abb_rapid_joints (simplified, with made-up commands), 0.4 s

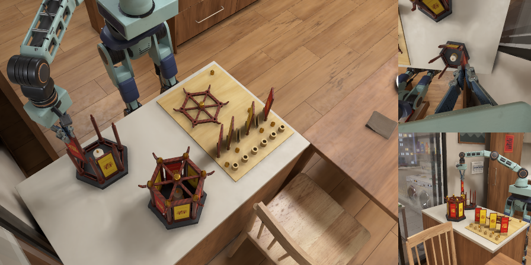R joints 58 56 15 40 -12 86 -69, 431 -531 333, 0 1 -100, 35 -94 0, 6. Torso joints 437. Base. Camera 1043 -599 1190, -37 37 -85, 66 75 4
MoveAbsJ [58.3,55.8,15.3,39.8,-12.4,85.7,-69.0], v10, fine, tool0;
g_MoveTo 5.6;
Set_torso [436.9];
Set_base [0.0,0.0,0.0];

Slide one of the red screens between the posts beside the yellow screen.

MoveAbsJ [59.8,60.0,17.1,47.8,-15.3,73.9,-72.8], v300, fine, tool0;
g_MoveTo 0.0;
Set_base [0.0,-0.2,0.0];
